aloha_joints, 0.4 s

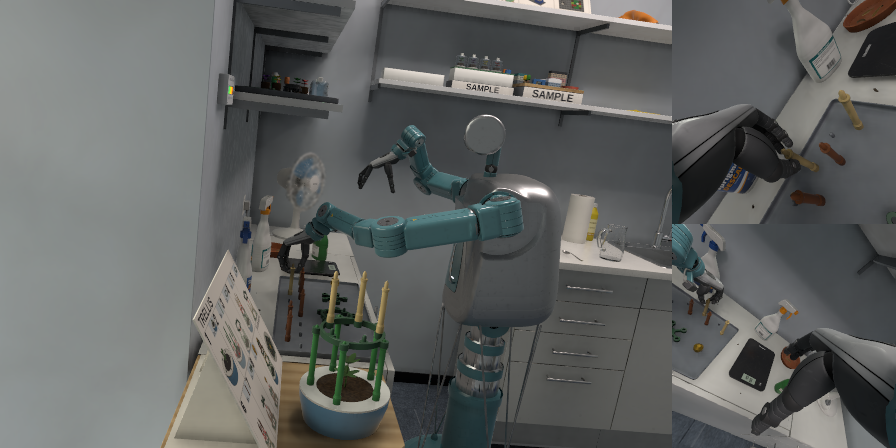R joints 86 66 -36 132 81 -107 55, 410 -290 347, 0 0 -100, 100 0 0, 96, tips 15 -12 123, 21 106 124, 4 106 125. L joints 80 11 -79 69 43 -62 48, 642 14 96, 3 -1 -100, -97 25 -3, 21, tips 15 -29 124, 22 -65 125, 4 -65 126. Torso joints 285. Base. Camera 417 1711 607, 6 -98 -20, -99 -9 12
[1.403, 0.194, -1.378, 1.196, 0.756, -1.086, 0.842, 0.22, 0.015, -0.029, 0.124, 0.022, -0.065, 0.125, 0.004, -0.065, 0.126, 1.496, 1.155, -0.633, 2.298, 1.407, -1.861, 0.964, 1.00, 0.015, -0.012, 0.123, 0.021, 0.106, 0.124, 0.004, 0.106, 0.125, 0.285, 0.000, 0.000, 0.000]

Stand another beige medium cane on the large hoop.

[1.386, 0.189, -1.382, 1.184, 0.740, -1.068, 0.846, 0.22, 0.016, -0.029, 0.124, 0.021, -0.065, 0.125, 0.004, -0.065, 0.126, 1.495, 1.155, -0.634, 2.298, 1.406, -1.861, 0.964, 1.00, 0.015, -0.012, 0.123, 0.021, 0.106, 0.124, 0.004, 0.106, 0.125, 0.285, 0.000, 0.000, 0.000]
